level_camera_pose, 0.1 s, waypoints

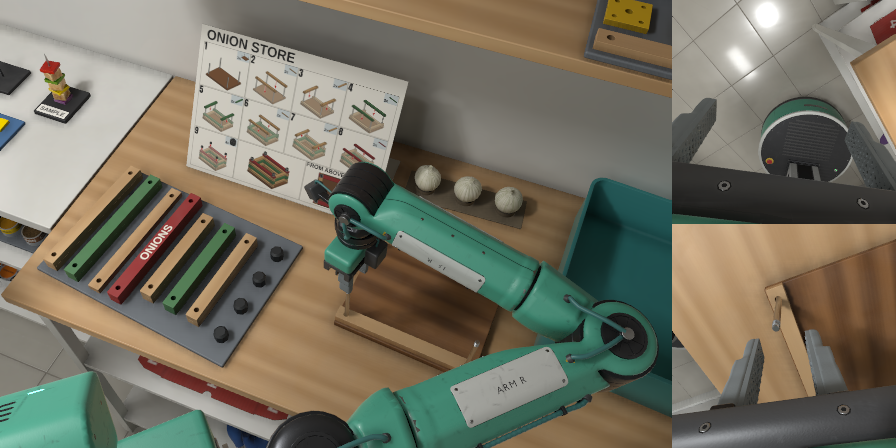R 50 902 542, 0 100 -1, 57 1 82, 36. L -701 849 521, 0 100 0, 91 0 40, 110. Base. Camera 1060, 2 81 58, 100 -2 0
R513725386500600499557501582036 L325712380500600500591500540110 B500500500

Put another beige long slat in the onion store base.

R496728396500600499576500565036
